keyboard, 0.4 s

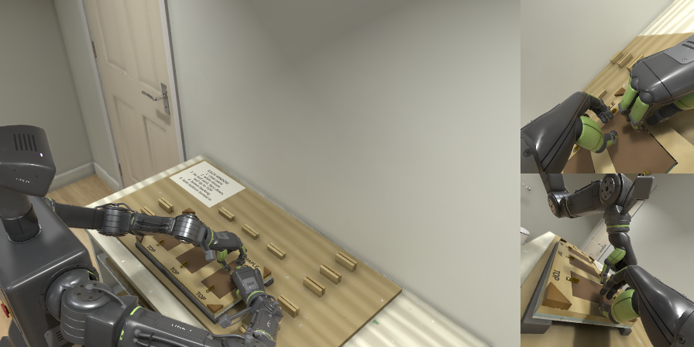R -83 1060 965, -22 78 58, -27 -62 73, 11, tips 15 34 124, 24 60 126, 6 60 125, -10 40 66, -21 39 59. L -97 1045 1033, 9 99 5, -86 10 -50, 22, tips 17 -29 124, 24 -66 125, 6 -66 126, -10 -40 66, -22 -39 60. Base. Camera 1977, -1 57 82, 100 2 0

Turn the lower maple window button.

R> z6 L> d65 f1 w30 z2
